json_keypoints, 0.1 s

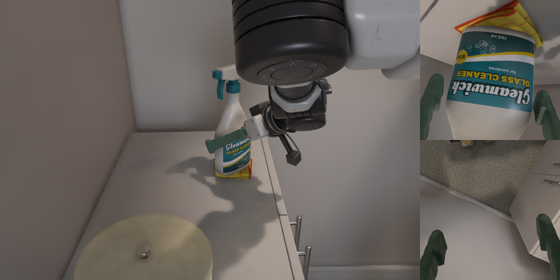R 431 51 1172, 0 0 -100, 0 100 0, 124. L 662 399 888, 82 6 -57, -7 100 0, 124. Camera 40 877 1298, 74 -49 -47, -56 -82 -3
{"right": {"points": [430.4, 51.4, 1292.1, 430.7, -20.6, 1172.1, 430.6, 123.4, 1172.1]}, "left": {"points": [563.3, 392.4, 956.4, 656.7, 471.0, 888.1, 666.9, 327.8, 888.2]}}

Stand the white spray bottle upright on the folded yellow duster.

{"right": {"points": [430.4, 51.4, 1292.2, 430.6, -20.7, 1172.2, 430.5, 123.3, 1172.2]}, "left": {"points": [560.5, 392.1, 957.5, 653.8, 470.7, 889.2, 664.0, 327.4, 889.2]}}
